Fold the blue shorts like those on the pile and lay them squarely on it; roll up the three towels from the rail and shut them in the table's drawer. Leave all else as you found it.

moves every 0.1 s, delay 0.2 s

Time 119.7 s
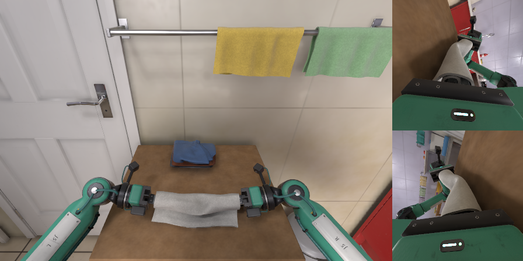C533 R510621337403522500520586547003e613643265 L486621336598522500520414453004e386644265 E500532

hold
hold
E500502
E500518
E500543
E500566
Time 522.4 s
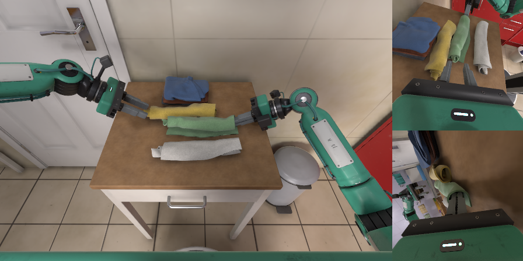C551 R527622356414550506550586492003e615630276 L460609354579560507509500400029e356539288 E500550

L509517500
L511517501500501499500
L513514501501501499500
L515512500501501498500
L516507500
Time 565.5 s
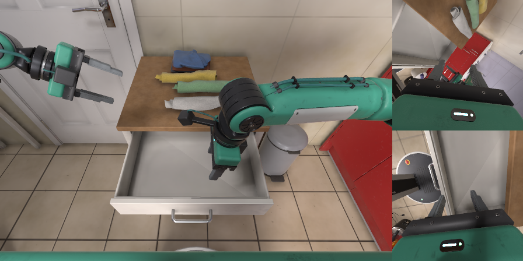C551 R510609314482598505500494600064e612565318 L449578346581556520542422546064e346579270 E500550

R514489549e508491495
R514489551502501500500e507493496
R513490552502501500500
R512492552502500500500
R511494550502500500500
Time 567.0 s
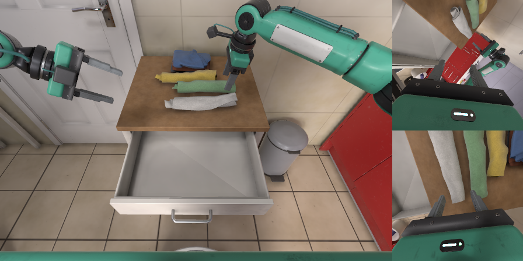C551 R524603390483598511500488599064e604561322 L449578345580556520542422546064e346579269 E500550

R502503528
R501501519
R501502511
R501501505
R500500501501500500500
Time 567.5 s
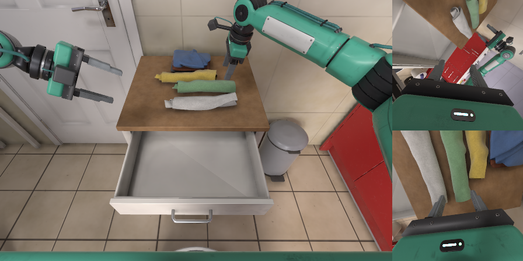C551 R525604403483598513500487599064e596560326 L449578345581556520542422546064e346579269 E500550

R500499499
hold
hold
L502498499
L505495500499500497500
L511490501497499493500e503501506
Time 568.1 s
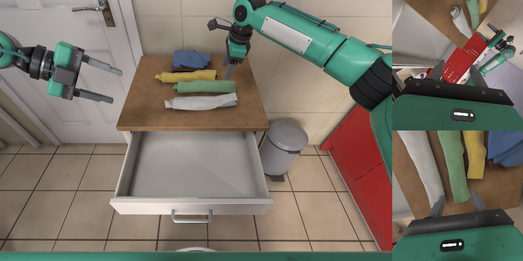C551 R525604404483598513500486599064e596560326 L449578345581556520542422546064e346579269 E500550

L516485502495499489500e504501508
L520478504493498485500e506500512
L523473506491497481500e507503513
L525466509488497478500e509502517
L526461513485496475500e510502519
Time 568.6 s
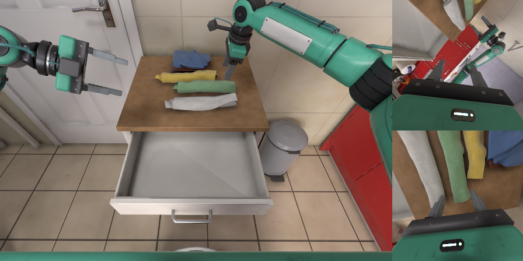C551 R525604404483598513500486599064e596560326 L456571347589542518527420553064e348579272 E500550

L526457517483495473500e511502520
L524454522479493470500e513501522
L520452529475492469500e514499523
L516454536472492468500e516499525
L513459543469491468500e517496526
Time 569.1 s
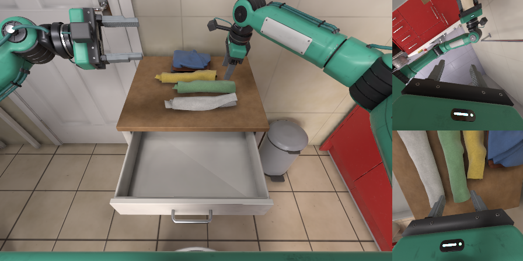C551 R525604404483598513500486599064e596560326 L468549357598501521484439577064e353579282 E500550

L510469551465490469500e519496527
L508480560461488470500e522495529
L507499568458486472500e525496530
L508521572456483475500e529498531
L510544572454482479500e533502531
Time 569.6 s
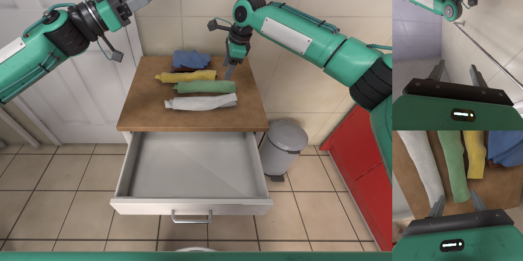C551 R525604404483598513500486599064e596560326 L474535388579471553451521585064e364575298 E500550

L512564565452481484500e535502530
L514579553451481489500e536499529
L517588538451481493500e538498528
L517591521453482497500
L516587506454482499500
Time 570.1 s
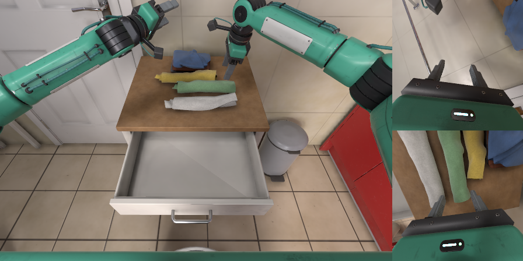C551 R525604404483598513500486599064e596560326 L479564417554508584447581527064e377575310 E500550

L513575494456482500500e538491522
L510559488457481499500e538489520
L506538486461480498500e535485517
L505521484464479496500e535483516
L505506483468478495500e532483513
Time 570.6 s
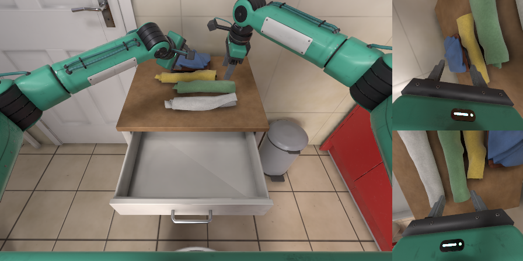C551 R524604404483598513500486599064e596560326 L486605416527574562459567439064e399571323 E500550

L506498482472480496500e532485512
L507495481475483497500e528486509
L508492482479486497500e524487507
L507492483483488498500e521489506
L506492486487491499500e517492504
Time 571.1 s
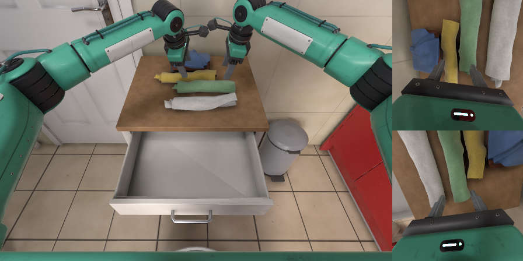C551 R524604404482598513500486599064e596560326 L489606408518594530488532406064e410564328 E500550

L504494489490494499500
L503495493494497499500
hold
hold
hold
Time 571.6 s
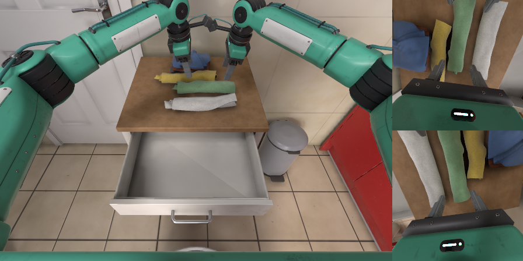C551 R524605404482598513500486599064e596560325 L492603403518597514500514401064e417560329 E500550

R500501500500500500504 L499501499500500500500
R501503501 L498504500499500500500
R501507503498500500500 L496510501498500500500
R501511505497500500500 L496514502497500500500
R501515506497500500500 L495519502497500500500
R502516506497500500500 L496520502497500500500
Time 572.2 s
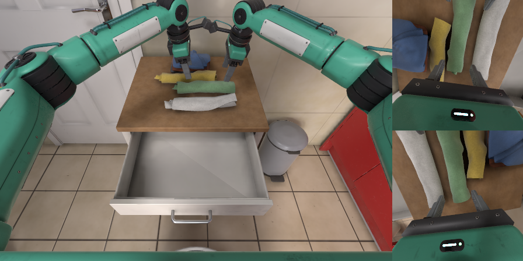C551 R525608405482598511500489599068e593562326 L491607404518598511500511401064e418562330 E500550

R501516504496500500500 L497520501496500500500
R501516502496500500500 L498519500496500500500
R500516500 L498518499
R499516499 L499517499
R499516499 L500516499
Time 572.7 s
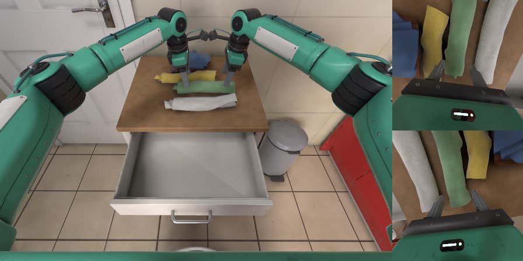C551 R525617408482598505500495600068e589566327 L489618404518598505500505400064e420568329 E500550

R499515499 L501516499e504504500
R498514499 L501513499e505504501
R498512499 L501510500
R498507499 L501507499
R499504499 L500504499
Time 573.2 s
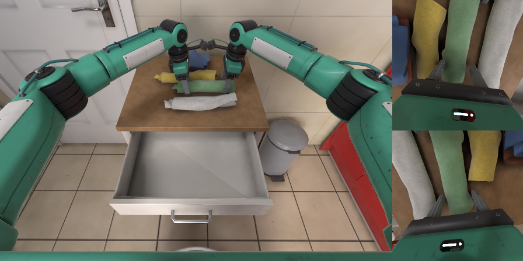C551 R525624408482598505500495600068e588569327 L490625405518598505500505400064e421569329 E500550

hold
hold
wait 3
R498498498
hold
hold
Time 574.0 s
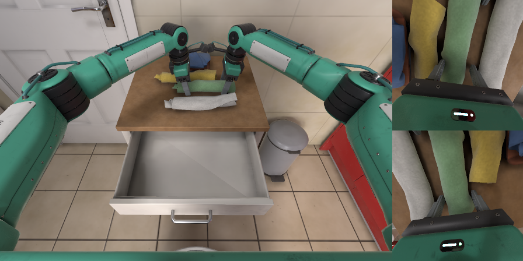C551 R524626408482598505500495600068e587571327 L490627405518598505500505400064e421571329 E500550

hold
R500499499500500500460 L500499499500500500460
R500499499500500500460 L500499499500500500460
R500499499500500500490 L500499499500500500460
R500499498500500500490 L500499498500500500490
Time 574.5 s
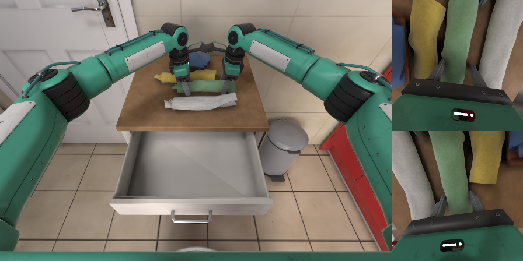C551 R524625408482598505500495600034e587571327 L490627405518598505500505400041e421571329 E500550

R500499498500500500490 L500499498500500500497
R500499499500500500490
R500499499500500500490
R499499499500500500492
Re496497501
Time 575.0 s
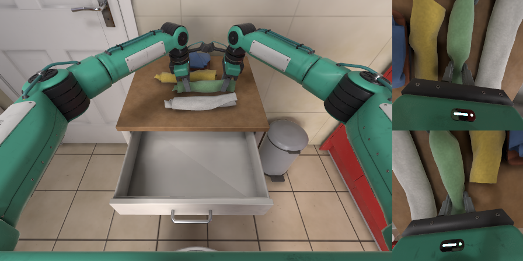C551 R524625408482598505500495600026e587571327 L490626405518598505500505400021e421571329 E500550

R500499499
hold
hold
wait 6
R500496499 L499497499
R500493499 L499493499
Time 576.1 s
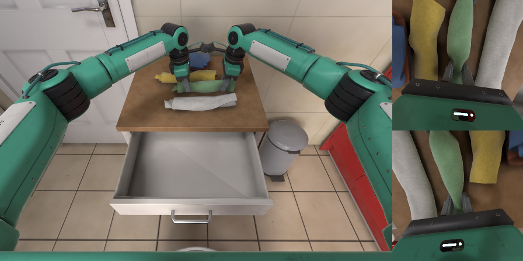C551 R524626408482598505500495600021e587570327 L490627405518598505500505400021e421571329 E500550

R500487498 L499487499
R499482497 L500482498
R499476496 L500476498
R499473494 L499473496
R499472489 L498473491
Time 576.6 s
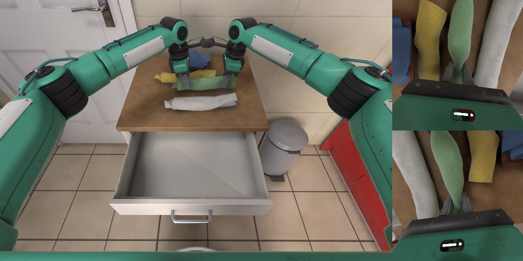C551 R524620407482598505500495600021e588568327 L490621404518598505500505400021e421569329 E500550

R498475485 L497475487499500500500
R498484489499500500500 L498484490
R499493495 L499494495
hold
hold
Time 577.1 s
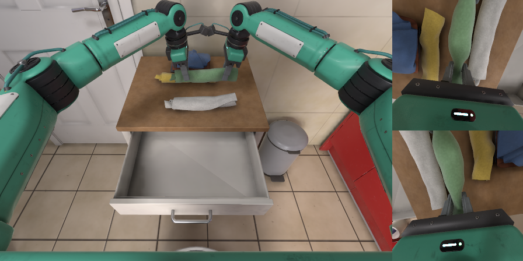C551 R523609403482598504500495600021e592563327 L489611401518598504500504400021e418564330 E500550

R500499499
R500498497 L500497496
R498493486 L498493485
R496488473499500499500e514495496 L496488473499500500500e481496495
R495489465e517494494 L495490465
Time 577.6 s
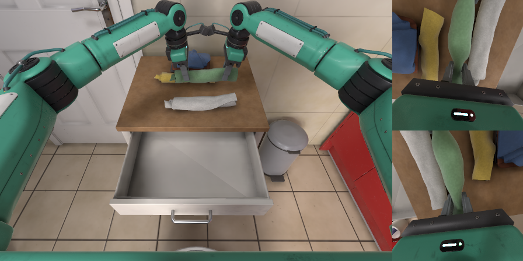C551 R523609402482598504500496600021e592563327 L489610400518598504500504400021e417564329 E500550

R495495463499500500500 L495496462499500500500
R495500460 L495501460
R494501457498500500500 L494502457498500500500
R494502454 L494502454
R494502452498499500500 L494503452498500500500e476503490
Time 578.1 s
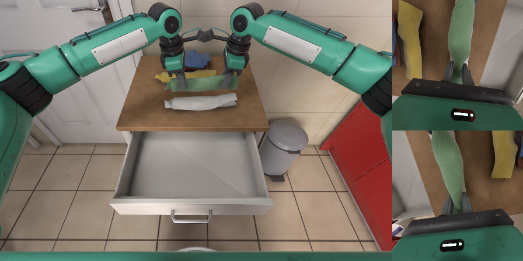C551 R521606381483598503500497600021e604562322 L486607380517598503500503400021e401565325 E500550

R494502452 L494503452498500500500e478503490
R494502453498500500500 L494503452
R494504454e512503493 L495504454498500500500
R494505455498500500500e510503494 L495505456
R495507457498500500500e507506495 L495508457497500500500
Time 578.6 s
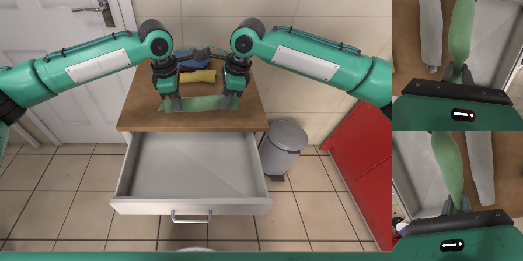C551 R518608360483599501500499600021e611564319 L484609358518598502500502400021e391567320 E500550

R495510458497500500500e505508496 L495511457
R495514457e504510496 L495515457497500500500
R495517459498500500500e505510496 L495517459
R495520460498499501500 L496520461498501500500
R495521463498499500500 L496522463498501501500
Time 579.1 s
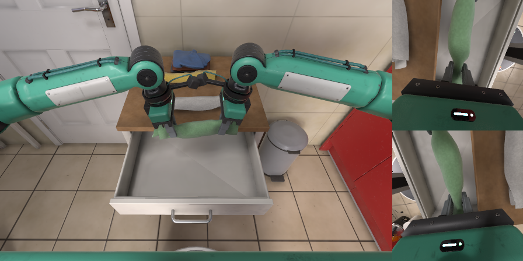C551 R516614336483599498500502600021e616568315 L481616334518598498501498400021e382572314 E500550

R496523467498500500500 L497523467498500501500
R497524471498500500500 L497524471497500500500
R498525475498500500500 L497526475
R499527478498500500500 L498527478
R499529481 L499529482499500500500
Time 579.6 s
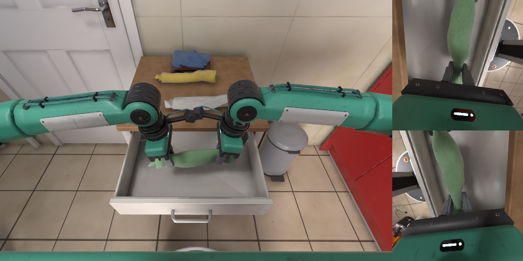C551 R514625321483598495500505600021e616574314 L480627319517598495500495400021e379578311 E500550

R499530486499500500500 L500529487498500500500
R499528492499500500500 L500529492
R500527496e499512497 L500527496e499511495
R501523499 L500522499
R500518500 L500517500
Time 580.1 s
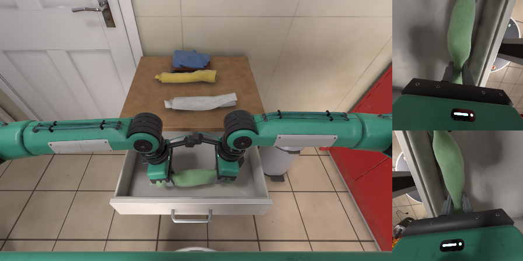C551 R513641314483598493500507600021e616584312 L480642312517598493500493400021e378587307 E500550

R500512499 L500512499
R500506499 L500507500
R500502499
L500500499
hold
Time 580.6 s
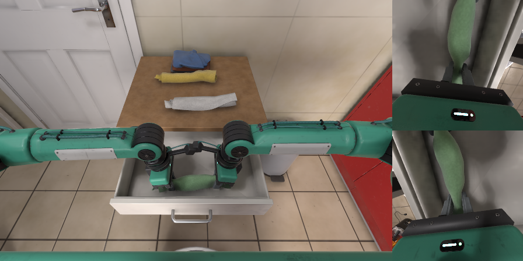C551 R514648314483598493500507600021e616588310 L479650312517598493500493400021e378591306 E500550

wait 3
R500502499 L500502499
R500504499 L500504499
R500505499 L500505500
R500504500 L500504500
R500504500 L500504499
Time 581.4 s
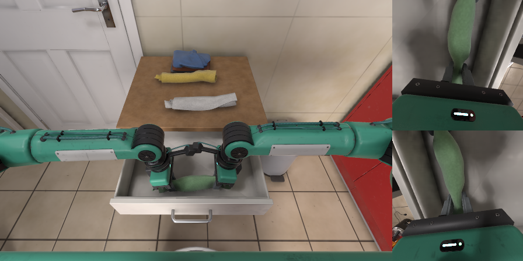C551 R513649314483598493500507600021e616588310 L479651312517598493500493400021e378592306 E500550

R500503499 L500503499
R500503499 L500503499
R500502499 L500502499
R500502499 L500503499
R500502499 L500503499
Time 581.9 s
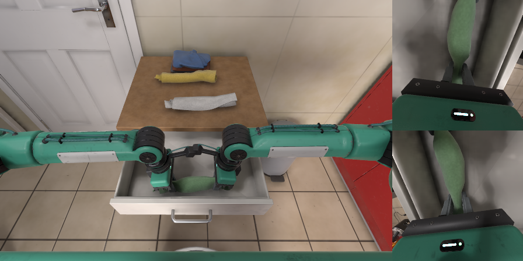C551 R513652314483598493500507600021e616589310 L479653312517598493500493400021e378593305 E500550

R500503499 L500502499
R500502499 L500502499
R500502499 L500502499
R500499499 L500499499
hold
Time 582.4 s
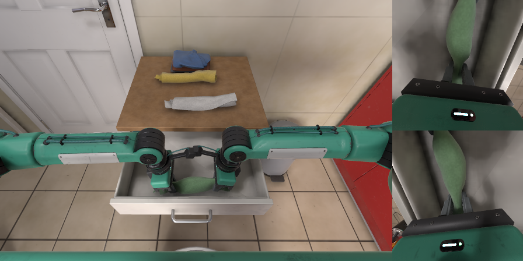C551 R513653314483598493500507600021e616590310 L479654312517598493500493400021e378593305 E500550

hold
hold
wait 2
R500499499501500500540 L500499499501500500540
R500498498502500500540 L500498499502499500500
R501498497502500500540
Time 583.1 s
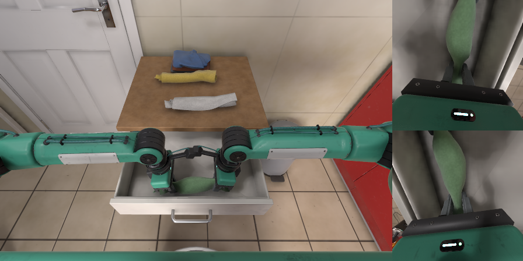C551 R513653314483598493500507600021e616590310 L479654312517598493500493400021e378593305 E500550

R501498497 L500498500501500500500
hold
R500499498
R500498498 L500498499
R500496499 L499496499
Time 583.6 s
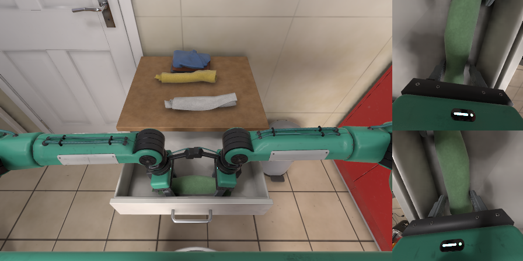C551 R514653313483598495500505600063e616590309 L479654312517598495500495400061e378593305 E500550

R500491499 L499491499
R501486499 L499486499
R502478500 L498479499
R502471501 L497472500
R502466501 L496465501
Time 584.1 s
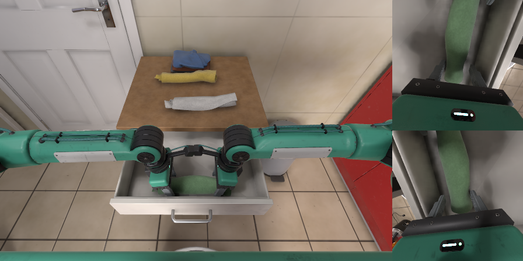C551 R514648313483598495500505600063e616589310 L479650312517598495500495400061e377592305 E500550

R502466501 L496466500
R502478500 L497478500
R501491499 L499491500
hold
hold
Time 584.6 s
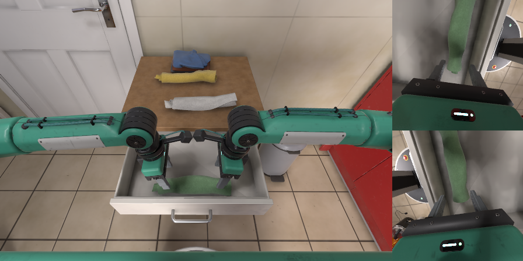C551 R515634314483598495500505600063e618581311 L477636313517598495501495400061e375584307 E500550

hold
hold
hold
R500500500
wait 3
R500495500 L500495500
R500489502 L500488501501500500500
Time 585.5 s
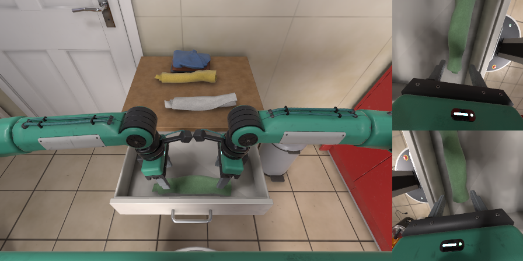C551 R515635314483598495500505600063e618581311 L477636313517598495501495400061e376584307 E500550

R500479505501500500500 L500479504502500500500
R500470509502500500500 L499471508502500500500
R500463514503500500500e499477506 L499464513503500500500
R499461520503500500500e497474507 L499461518503500500500
R499465526503500500500 L499464524503500500500
